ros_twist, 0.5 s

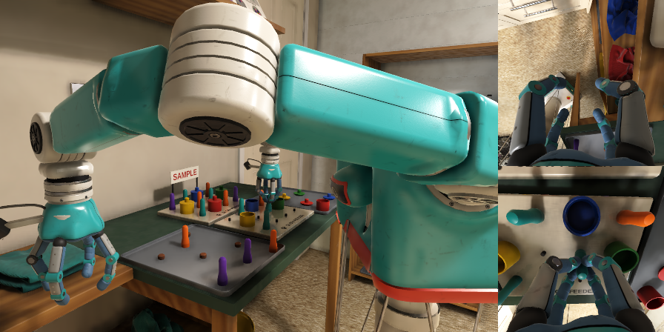R 306 -424 67, 2 -4 -100, -94 -34 0, 8, tips 0 -9 122, 10 0 122, 0 13 123, -12 0 122. L 575 244 111, 0 0 -100, 99 13 0, 60, tips 0 37 123, 37 0 123, 0 -37 123, -37 0 123. Base. Camera 289 676 363, 8 -98 -16, -100 -8 1

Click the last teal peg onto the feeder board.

right_twist: {linear: {x: 0.000, y: 0.001, z: -0.034}, angular: {x: 0.00, y: 0.00, z: 0.00}}
right_gripper: {position: 0.000}
right_thumb: {thumb_x: 0.000, thumb_y: 0.000, thumb_z: -0.002}
right_index: {index_x: 0.001, index_y: 0.000, index_z: 0.000}
right_middle: {middle_x: 0.000, middle_y: 0.000, middle_z: 0.000}
right_ring: {ring_x: 0.000, ring_y: 0.002, ring_z: 0.002}
left_twist: {linear: {x: 0.000, y: 0.000, z: 0.000}, angular: {x: 0.00, y: 0.00, z: 0.00}}
left_gripper: {position: 0.060}
left_thumb: {thumb_x: 0.000, thumb_y: 0.000, thumb_z: 0.000}
left_index: {index_x: 0.000, index_y: 0.000, index_z: 0.000}
left_middle: {middle_x: 0.000, middle_y: 0.000, middle_z: 0.000}
left_ring: {ring_x: 0.000, ring_y: 0.000, ring_z: 0.000}
cmd_vel: {linear: {x: 0.000, y: 0.000}, angular: {z: 0.000}}
